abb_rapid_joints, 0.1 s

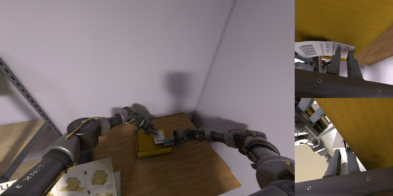R joints 44 51 -84 75 -10 70 -31, 460 -231 943, -5 100 6, -34 3 -94, 14. L joints 76 -13 -104 46 -39 20 59, 563 -202 927, -6 -64 -76, 99 -11 0, 15. Torso joints 834. Base. Camera 139 -22 1548, 79 -22 -57, -26 -97 0
T_ROB_R: MoveAbsJ [43.8,51.3,-84.1,75.3,-9.8,70.3,-31.2], vmax, fine, tool0;
T_ROB_R: g_MoveTo 14.3;
T_ROB_L: MoveAbsJ [75.7,-12.6,-104.1,46.0,-38.6,19.9,59.1], vmax, fine, tool0;
T_ROB_L: g_MoveTo 15.0;
Set_torso [833.9];
Set_base [0.0,0.0,0.0];

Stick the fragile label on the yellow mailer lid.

T_ROB_R: MoveAbsJ [42.8,53.7,-84.0,78.9,-9.6,69.3,-31.6], vmax, fine, tool0;
T_ROB_L: MoveAbsJ [75.8,-12.9,-104.4,45.2,-39.0,20.5,59.2], vmax, fine, tool0;
Set_base [-0.1,0.0,0.0];
